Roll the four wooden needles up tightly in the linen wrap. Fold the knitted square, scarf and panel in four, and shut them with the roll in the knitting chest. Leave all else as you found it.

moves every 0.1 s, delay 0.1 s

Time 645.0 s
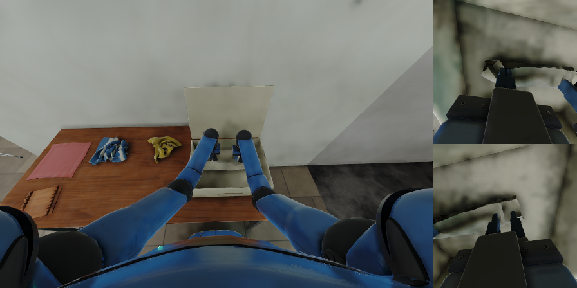C554 R536701366500600500600500505026e548643287 L494700366500600500600500504002e466636291

R503490499500488500500 L500496496
R503493498499485500500 L501496497
R502494498499484500500 L501497497
R502494499500484500500 L500497496
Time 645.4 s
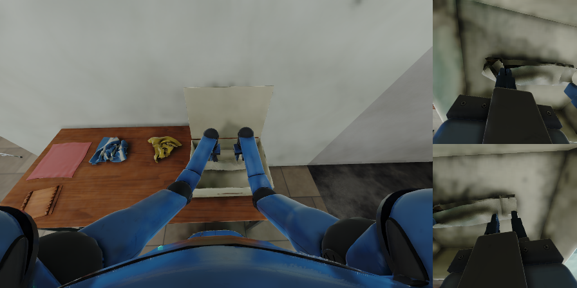C554 R538696365500600500597500524029e548644287 L494698365500600500600500504002e466637290

R502495499500484500500 L500497496
R502495498500484500500 L500496496
R502494498500484500503 L500496496
R502495498500484500500 L500497496
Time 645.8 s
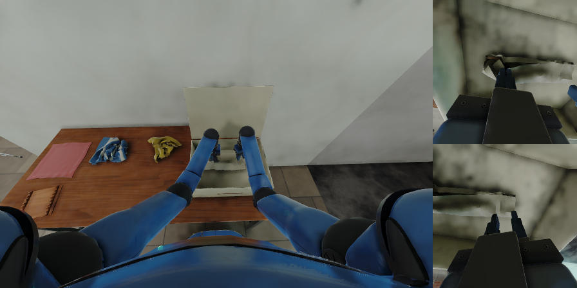C554 R538694365500600500588500547029e549644286 L494697363500600500600500504002e465638288

R503495498500484500500 L500497496
R503495498500484500504 L500498496
R502495498500483500500 L500498496
R502494498500484500500 L500497496
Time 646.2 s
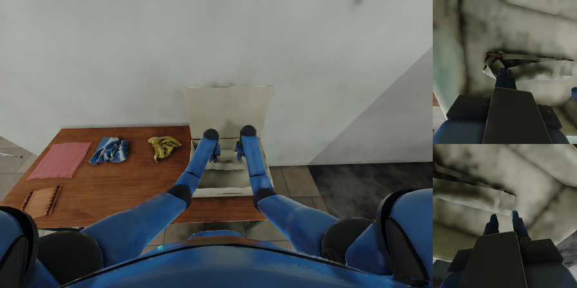C554 R539692364500600500574500568033e549644286 L494696361500600500600500504002e465639286

R502494499500484500500 L500497495
R502495499500484500500 L501497495
R502495498500484500500 L501497496
R503495498500484500503 L500497496
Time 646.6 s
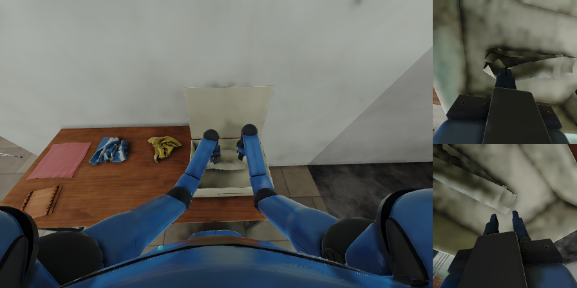C554 R540690364500600500555500584033e550644285 L495694359500600500600500504002e465640285

R503495499500485500500 L500498496
R502495499500487500500 L500498496
R501496499500490500500
R500497499500493500500 L500498498
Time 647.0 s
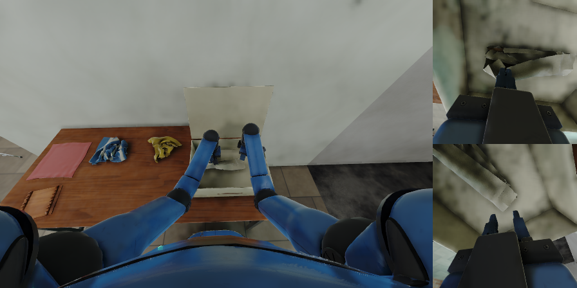C554 R541687363500600500535500594036e550644285 L494694358500600500600500504002e464641284

R500499499500496500500
hold
hold
hold
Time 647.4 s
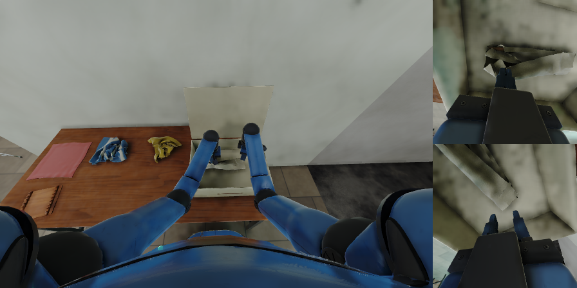C554 R541687363500600500531500595036e550644285 L495693357500600500600500504002e464641283

R500499500
hold
hold
hold
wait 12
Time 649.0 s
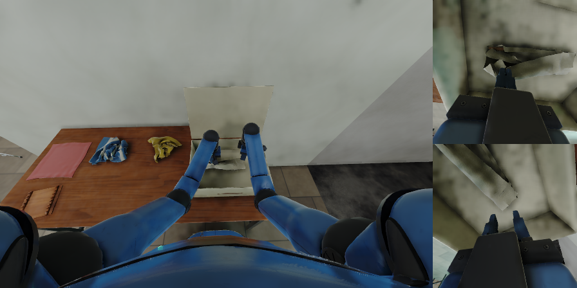C554 R541687363500600500531500595036e550644285 L495693357500600500600500504002e464641283

hold
hold
hold
hold
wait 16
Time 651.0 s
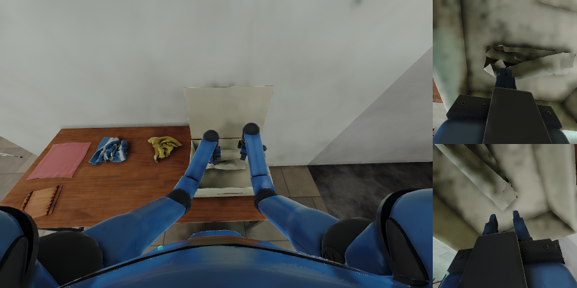C554 R541687363500600500531500595036e550644285 L495693357500600500600500504002e464641283

hold
hold
hold
hold
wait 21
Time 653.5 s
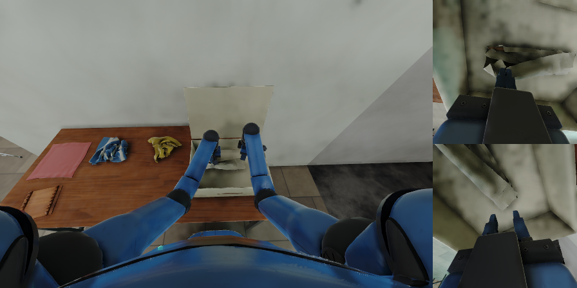C554 R541687363500600500531500595036e550644285 L495693357500600500600500504002e464641283

hold
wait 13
L500501497500501500500
L500501494500502500500
L500502491500503500500
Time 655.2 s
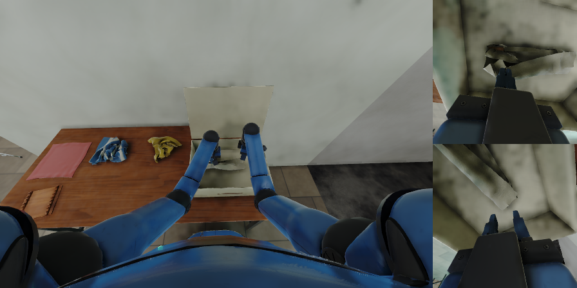C554 R541687363500600500531500595036e550644285 L494694356500600500600500503002e464641282

L500503489500505500500
L500504487500506500500
L500504485500506500500
L499505485500506500500
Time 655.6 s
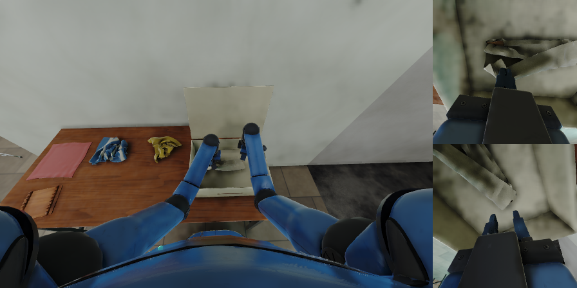C554 R541687363500600500531500595036e550644285 L495695351500600500600500494002e463644277

L499506486500506500500
L500507487500507500500
L500509487499508500500
L500510488500508500500
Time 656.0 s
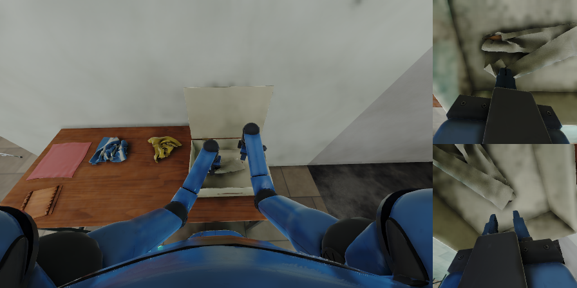C554 R541687363500600500531500595036e550644285 L494699345500600500599500484002e462647272

L500511488500508500500
L500510489500508500500
L499511489500508500500
L500512491500509500500
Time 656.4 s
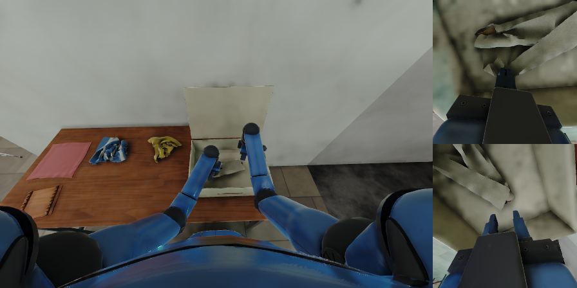C554 R541687363500600500531500595036e550644285 L494704340500600500596500472002e460649268

L500512492500510500500
L500512493500510500500
L500512495500509500500
L500509497500508500500
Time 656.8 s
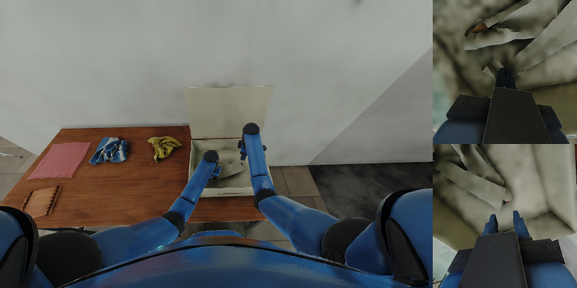C554 R541687363500600500531500595036e550644285 L494709337500600500591500458002e459650265

L500506498500506500500
hold
L500501499
hold
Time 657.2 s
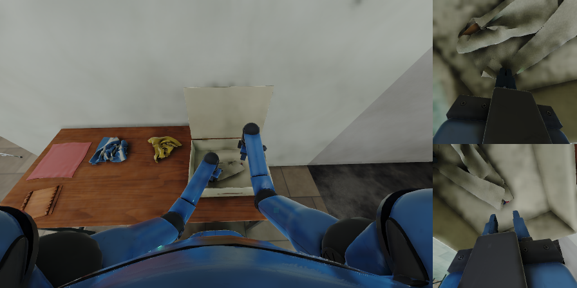C554 R541687363500600500531500595036e550644285 L494711337500600500589500454002e459650265

hold
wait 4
R499501500500497500500
R497502499500494500500
R495504499500491500500
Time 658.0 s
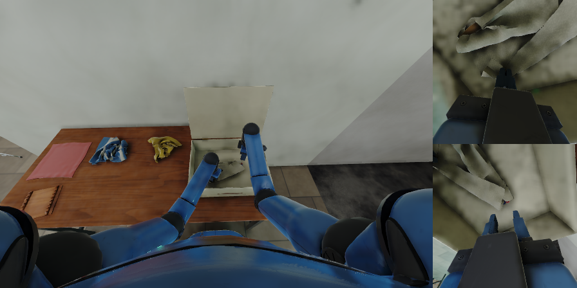C554 R541687363500600500529500596036e550644285 L494711337500600500589500454002e459650265

R494505499500488500500
R494506499500486500500
R493506499500484500497
R493506499501483500500
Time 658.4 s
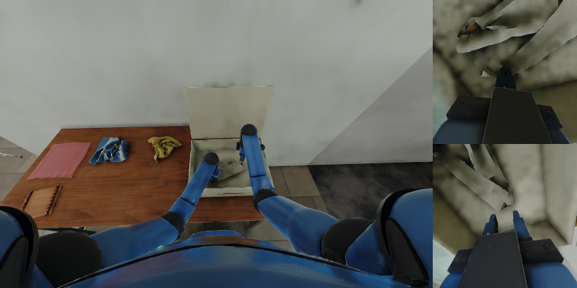C554 R539690363500600500509501600036e549645285 L494711337500600500589500454002e459650265

R493506499501484500500
R493507499500484500500
R492507499500484500500
R492506500500484500500
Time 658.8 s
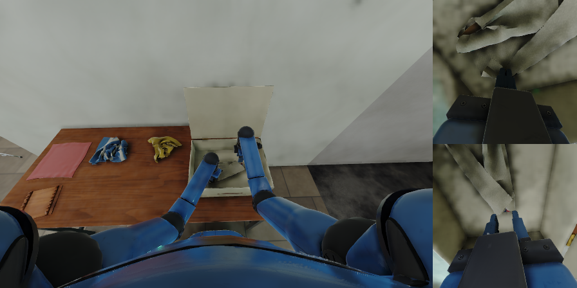C554 R535693362500600500484500599033e548645284 L494711337500600500589500454002e459650265

R493506499500484500500
R493506499500483500500
R493507499500483500497
R493508500500484500500
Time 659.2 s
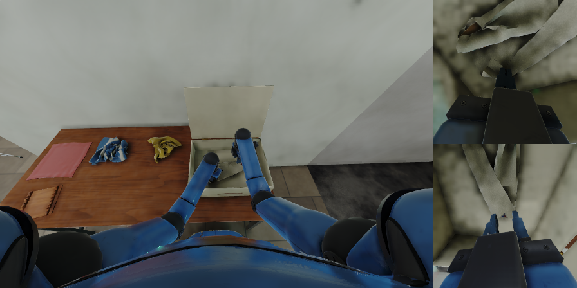C554 R532696362500600500459500591033e547645284 L494711337500600500589500454002e459650265

R493510499500484500500
R493514499500484500500
R494518499500485500500
R496518500501489500500
